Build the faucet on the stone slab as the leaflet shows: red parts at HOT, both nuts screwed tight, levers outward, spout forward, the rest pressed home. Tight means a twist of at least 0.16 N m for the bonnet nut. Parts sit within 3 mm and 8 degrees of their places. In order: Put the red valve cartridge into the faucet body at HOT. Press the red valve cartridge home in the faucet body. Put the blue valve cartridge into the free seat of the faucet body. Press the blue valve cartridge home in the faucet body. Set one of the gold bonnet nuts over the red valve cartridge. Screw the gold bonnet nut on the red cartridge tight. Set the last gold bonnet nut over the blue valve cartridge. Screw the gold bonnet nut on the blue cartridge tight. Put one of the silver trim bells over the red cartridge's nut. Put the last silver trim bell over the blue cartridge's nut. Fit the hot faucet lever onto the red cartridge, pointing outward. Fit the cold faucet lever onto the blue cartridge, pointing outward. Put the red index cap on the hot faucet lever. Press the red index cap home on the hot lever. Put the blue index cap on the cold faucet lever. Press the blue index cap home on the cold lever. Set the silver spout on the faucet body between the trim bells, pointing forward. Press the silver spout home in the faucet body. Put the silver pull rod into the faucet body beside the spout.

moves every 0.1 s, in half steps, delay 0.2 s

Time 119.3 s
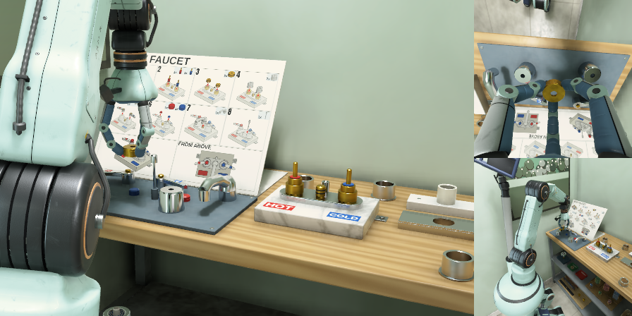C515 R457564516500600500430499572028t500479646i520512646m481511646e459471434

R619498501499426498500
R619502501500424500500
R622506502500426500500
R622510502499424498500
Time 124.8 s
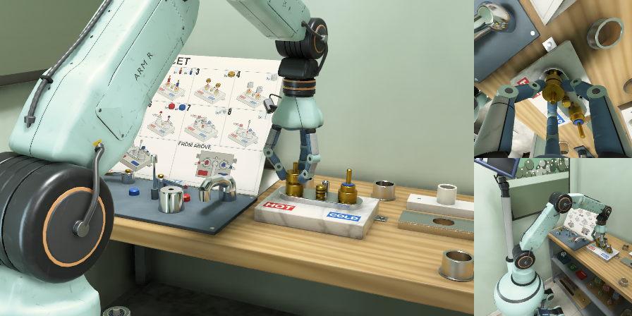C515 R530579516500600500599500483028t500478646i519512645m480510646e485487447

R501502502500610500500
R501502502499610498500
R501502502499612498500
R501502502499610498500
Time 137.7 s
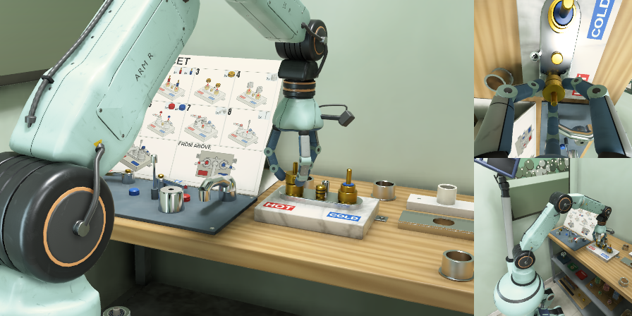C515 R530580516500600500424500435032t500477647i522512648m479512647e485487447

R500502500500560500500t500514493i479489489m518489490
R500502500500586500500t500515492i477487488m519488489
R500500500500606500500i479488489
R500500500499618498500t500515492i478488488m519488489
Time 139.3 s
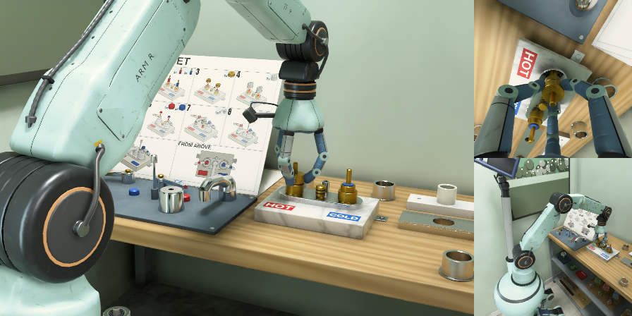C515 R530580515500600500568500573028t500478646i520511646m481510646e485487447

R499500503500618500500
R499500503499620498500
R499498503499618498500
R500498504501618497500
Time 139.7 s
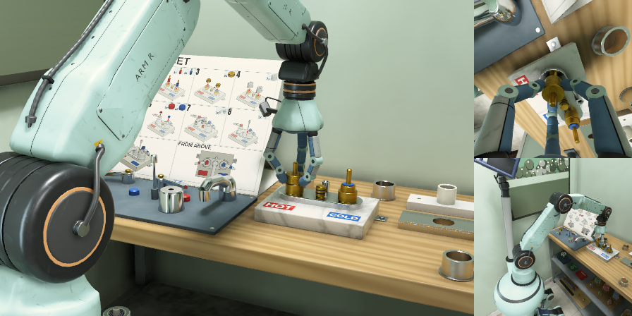C515 R530580515500600500600500495028t500478646i519511646m480510646e485487448

R501500502501618497500t500521489i475484484
R501498502500618500500
R501498502500618500500
R501500502499618498500
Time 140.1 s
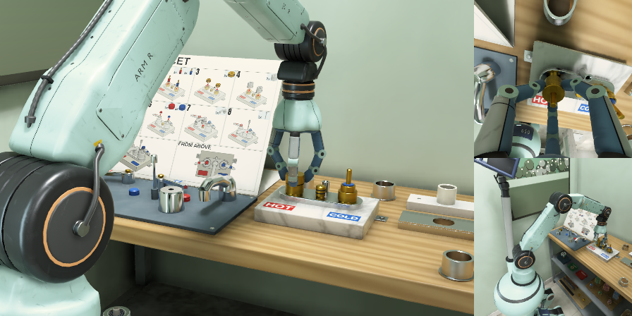C515 R530580516500600500560500420028t500479646i520511646m480511646e485487448

R501500502499614498500
R501498502500596500500
R501498502502576499500
R500498500499544498500
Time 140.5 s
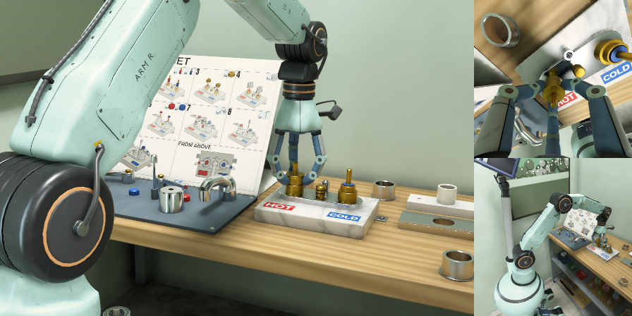C515 R530581516499600500483500401028t500479646i520511646m481511646e485488448

hold
Rt500518492i476486487m523487487
Rt500514494i481489490m518489490
hold
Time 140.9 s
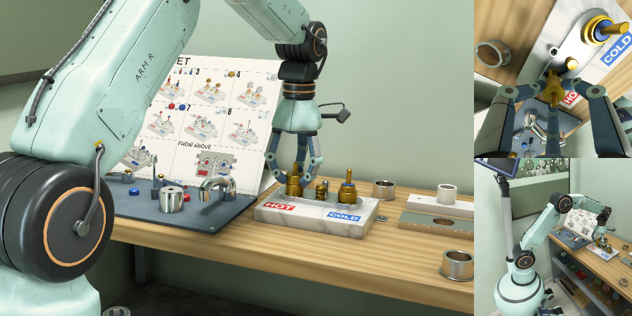C515 R530580516500600499465499406029t500478646i521511647m481511646e485488448

Ri480489490
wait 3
R500498500502496499500t500507497i490494496m510494496
R500498500502492499500t500499500i499500500m501500500
R500498500500492500500t500498500i502501500m498501500
R500498500500488500500t500496500i504502500m497502500
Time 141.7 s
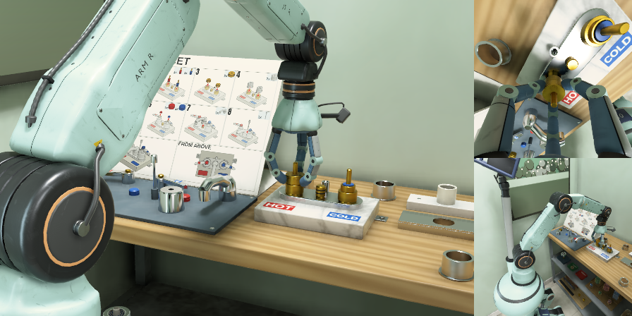C515 R530580516500600500467500406029t500478646i521512647m480511647e485487447

R500500500501468502500t500495500i505502500m495503500
R500500500501446502500t500495500i504502499m495503499
R502500499500422500500m497502500
R500500500500404500500i500500499
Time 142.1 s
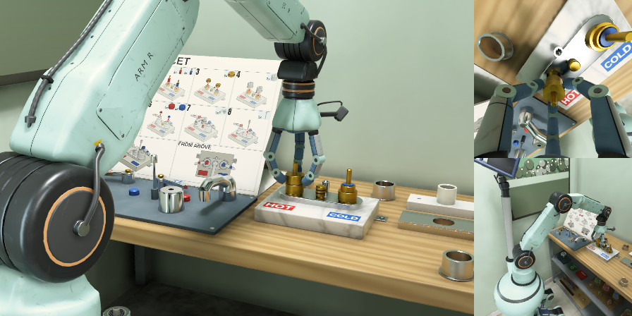C515 R530580516500600500484500401039t500473646i525514647m476513647e485487447

R500500500500398500500
R500500500500396500500
R500500500501396502500
R500500500501396502500
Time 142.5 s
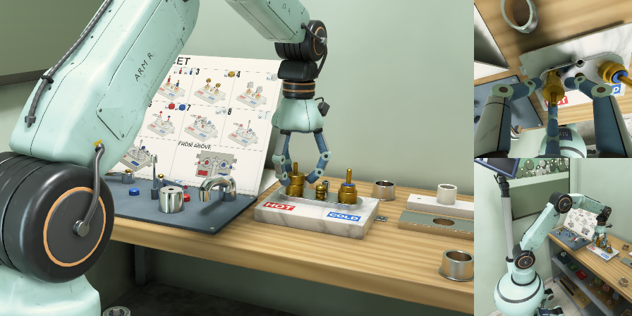C515 R530580516500600500552500415043t500471646i526515646m474515647e485487447

R500500500500396500500
R500500500500394500500
R500500500500396500500
R500500500500396500500
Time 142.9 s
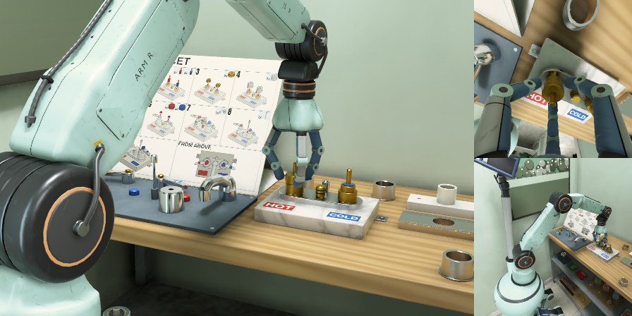C515 R530580516500600500597500476043t500471646i526515646m474515647e485487447

R500500500499394503500
R500500500499398503500
R500502500500412500500
R500500500500432500500
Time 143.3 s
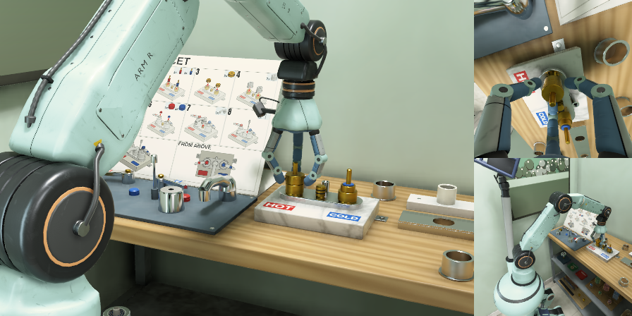C515 R530580516499600500586500551043t500471646i526515646m474515647e485487447

R500500500500462500500
hold
R500500500
R500500500500500500500
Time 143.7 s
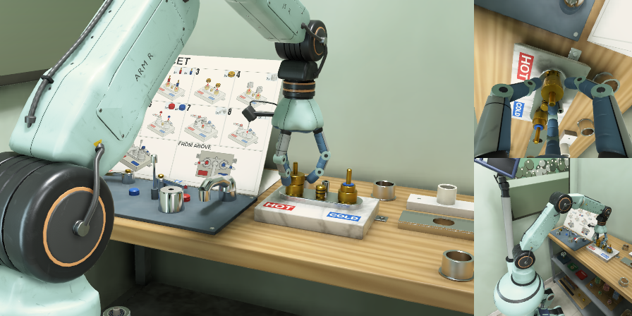C515 R530580516500600500558500581043t500471646i526515646m474515647e485487447

R500500500
Rt500504500i496498500m505498500
hold
Rt500504500m505498500
Rt500504500i497498500m505497500
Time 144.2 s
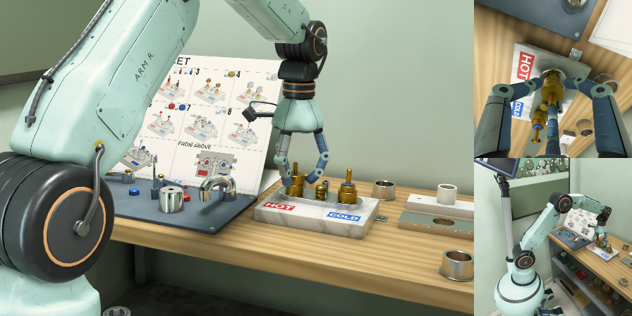C515 R530580516500600500558500581037t500473646i523513646m477514647e485487447

Rt500500501i497498500m505497500
Rt500499500i497498501m500499500
Rt500505498i495497498m507496497
Rt500516493i483491491m519489490
Rt500525488i473485482m530483481
Rt500519491i478487487m525485485
R500498500500504500500
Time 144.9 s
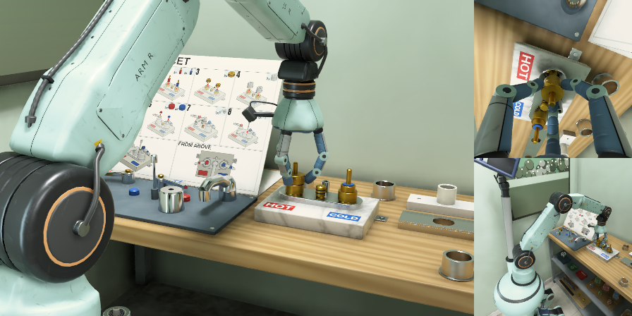C515 R530580516500600500558500581030t500476646i519511646m480512647e485487448

R500498500500526500500t500518492i480487488
R500498500500550500500
R500498500500576500500i479489488m523484486
R498498501500594500500
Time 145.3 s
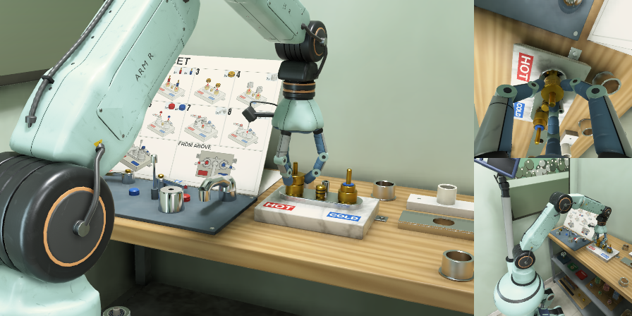C515 R530580516500600500569500573029t500477646i520510646m481513646e485487448

R498498501500600500500t500520491i477489487m524483485
R498498501499600498500t500522489i474487484m527481481
R498498501499600498500t500524488i471485482m530480479
R498498501502602499500t500525487i470484480m531479477
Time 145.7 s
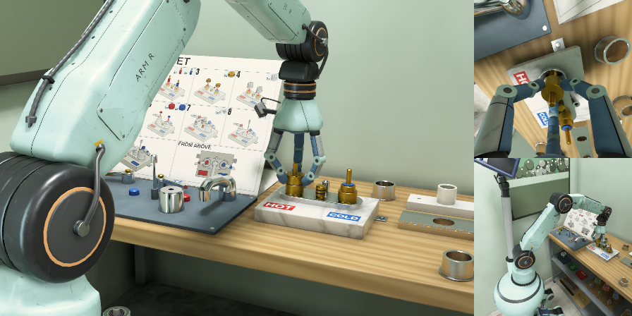C515 R530580516499600500599501513029t500477646i519511645m481513646e485488448

R498498501502604499500
R499498503499600498500
R499498503499586498500i468487480m529476477
R501498502500566500500i467490480m527473477
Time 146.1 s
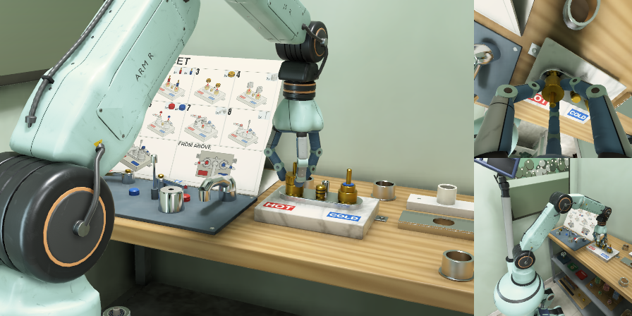C515 R530581516500600500581500441028t500478646i521508645m483515646e485487448

R501498502502538499500i466492480m525471478
Ri465493480m524470478
R501498502500504500500i465494480m523469478
R501498502500502500500
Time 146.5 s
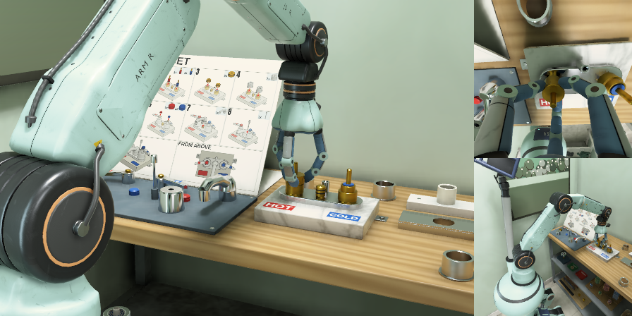C515 R530581516500600500552500415028t500478645i522506645m485517646e485487447

R501498502500504500500i464495480m523468477
R501498502500518500500
R501498502500534500500
R501498502499540498500t501524487i464496479m524469477
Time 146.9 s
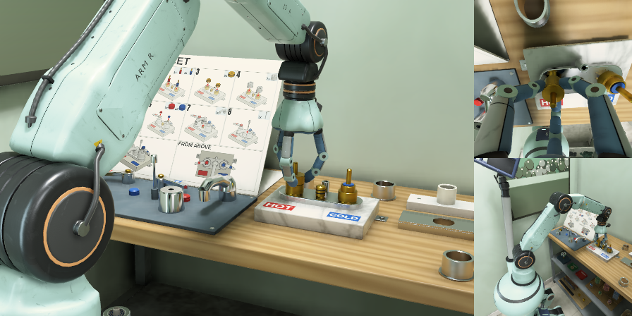C515 R530581516499600500549500413028t500478645i521507645m484515646e485487448

R500498500499540498500
R496498500500526500500t501524487i466499481m524466476
Rt501524487i466500482
Rt501524488i466502482m522463476
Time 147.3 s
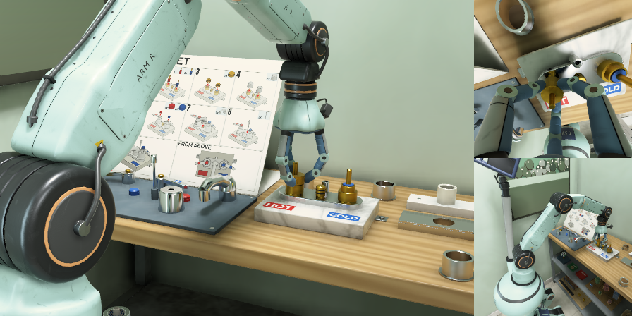C515 R530581516500600500525500403027t500478645i519505644m484518646e486488448

hold
Rt501518491i473500487m520470482
Rt500506497i491499497m508491496
Rt500499500i501500500m499500500
Rt500497500i502502500m497501500
Rt500495500i503503500m495501500
Rt500492500i504507500m492500500
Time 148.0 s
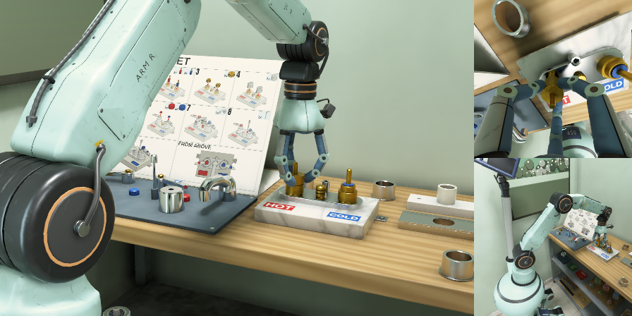C515 R530580516500600500523500403031t500477646i522505645m484520646e485488448

Rt500495501i505508501m491497500
Rt500497501i505509501m494496500
Ri501505501
Ri499502500
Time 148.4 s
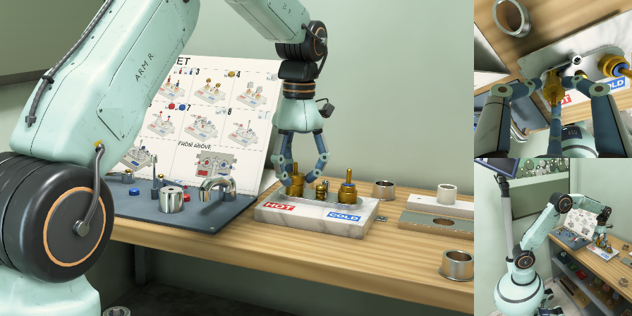C515 R530580516500600500523500403043t500470646i526512646m475518646e485487448

Ri499500500m500499500
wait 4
R500502500
hold
hold
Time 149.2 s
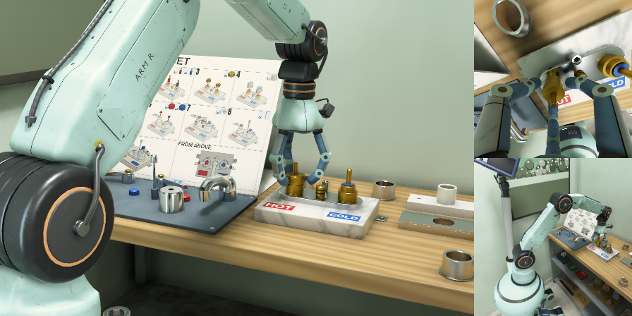C515 R530580516500600500523500403045t500470646i527516646m474516646e485488448

hold
R500486500
R500468500
R500442500
R496424500500496500500
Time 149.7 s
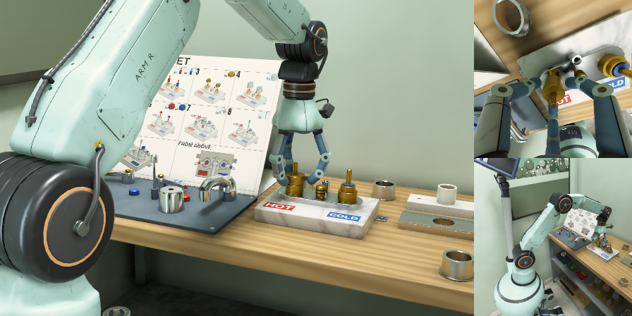C515 R530579516500600500523500403045t500470646i527516646m474516646e485487447

R481428504500478500500
R466448509500458500500
R445472517500432500500
R430492519500414500500
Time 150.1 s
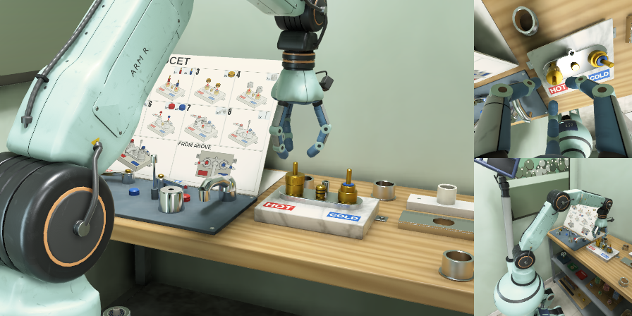C515 R527564516500600500534500406045t500470646i527516646m474516646e481483444

R422498521501404502500
R422500521501402502500
R419500520501400502500
R419500520498400501500
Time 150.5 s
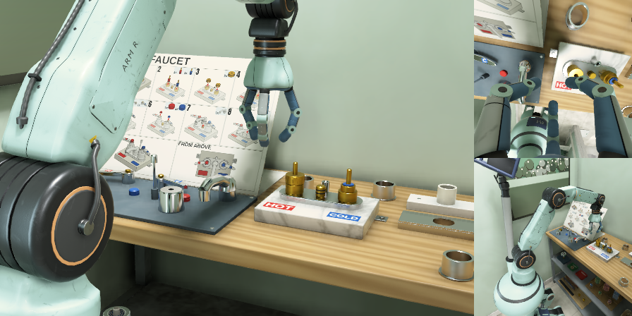C515 R512562521500600500583500445045t500470646i527516646m474516646e475480444

R422500521498400501500
R420500522501400502500
R420500522501400502500
R421500519499400503500
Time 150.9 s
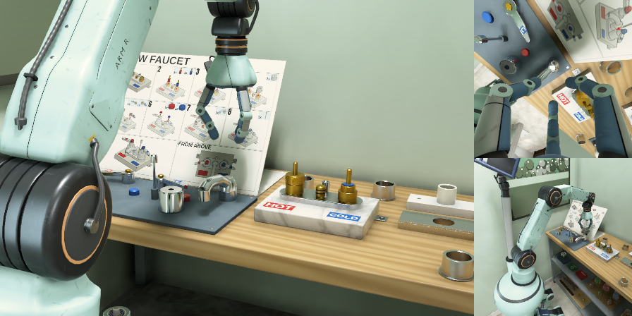C515 R495562525500600500599500516045t500470646i527516646m474516646e469479445

R422500521499402503500
R422500521501402502500
R420502522501400502500
R422504521500402500500
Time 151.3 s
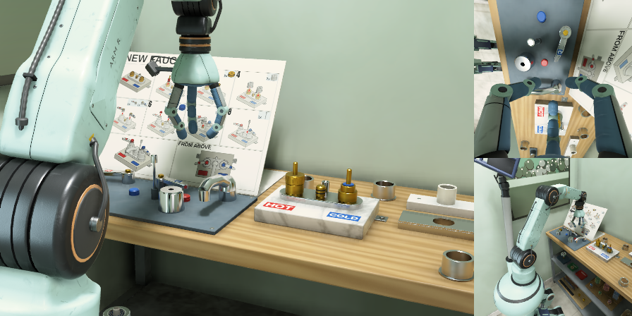C515 R477562530500600500561500579045t500470646i527516646m474516646e464479447

R422512521500402500500
R420522522499402503500
R422538521499402503500
R420550522501400502500
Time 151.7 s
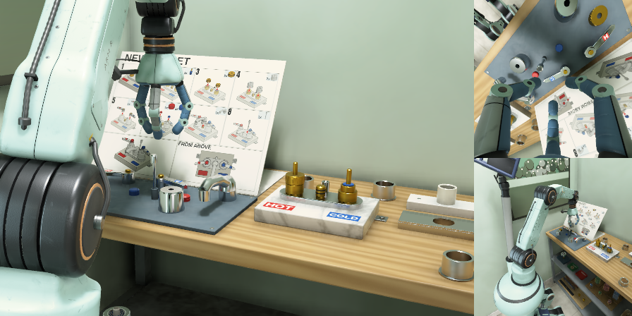C515 R460564535500600500492500600045t500470646i527516646m474516646e458481451

R421556519500400500500
R421558519500400500500
R419556520501400502500
R423548520501406502500
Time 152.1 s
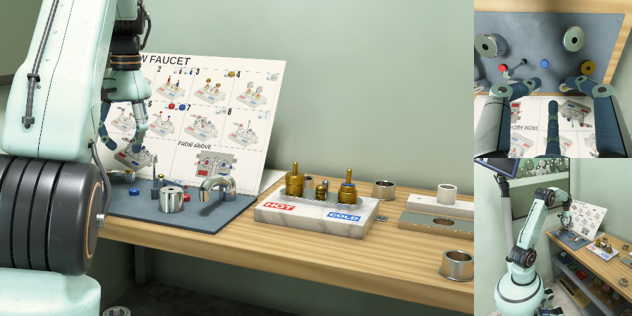C515 R443574539500600500426501567045t500470646i527516646m474516646e451487458

R438534516501424502500
R454520513501444502500
R475510508500466500500
R492504502500488500500
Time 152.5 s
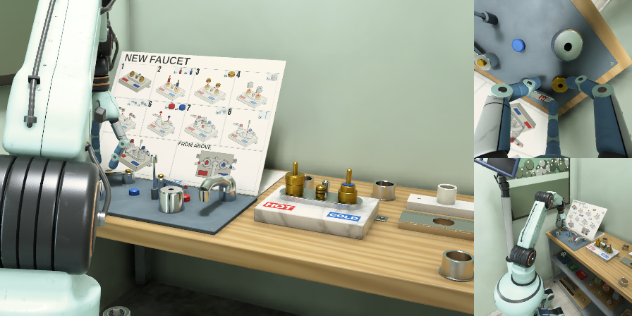C515 R428584543500600500401500511045t500470646i527516646m474516646e445493463

hold
hold
R500500500500500500500
hold
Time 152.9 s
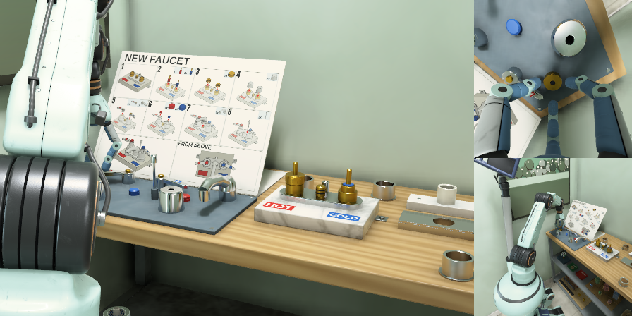C515 R426585544500600500400500501045t500470646i527516646m474516646e444494464

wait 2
R500512500
R500524500
R502530499
R500530500
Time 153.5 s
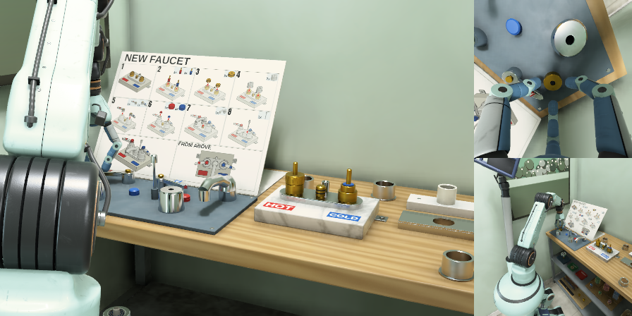C515 R425586544500600500400500501045t500470646i527516646m474516646e444495465

R500522500
R500510500
R500504500
R500504500
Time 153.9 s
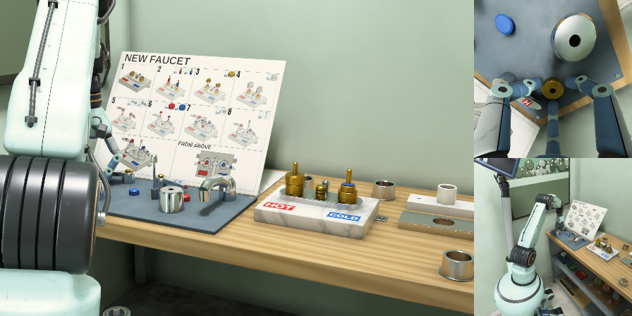C515 R426592544500600500400500501045t500470646i527516646m474516646e444496466

R500504500
R500504500
hold
hold
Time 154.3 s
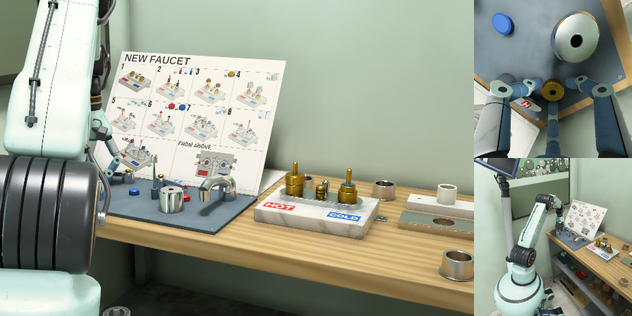C515 R426592544500600500400500501045t500470646i527516646m474516646e444496466

Rt500505500i496498500m504498500
hold
Rm504498500
Rt500505500i497498500m504497500
Rt500505500i497498500
